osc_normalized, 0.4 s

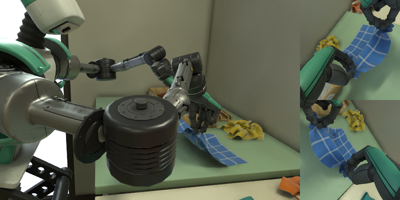R 552 -67 106, -8 -4 -100, 88 47 -9, 0, tips 17 46 122, 23 54 124, 6 55 124, -10 43 56, -22 42 51. L 543 95 107, -7 1 -100, -94 33 7, 0, tips 16 -42 122, 23 -55 124, 6 -55 123, -10 -43 56, -22 -42 51. Base. Camera 261 -689 377, 22 94 -26, 98 -21 4

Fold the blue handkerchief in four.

[0.008, 0.003, 0.214, -0.023, 0.030, -0.112, 1.00, 0.000, 0.000, 0.000, 0.000, 0.000, 0.000, 0.000, 0.000, 0.000, 0.000, 0.000, 0.000, 0.000, 0.000, 0.000, -0.001, 0.009, 0.219, 0.019, 0.038, 0.111, 1.00, 0.000, 0.000, 0.000, 0.000, 0.000, 0.000, 0.000, 0.000, 0.000, 0.000, 0.000, 0.000, 0.000, 0.000, 0.000, 0.000, 0.000, 0.000]
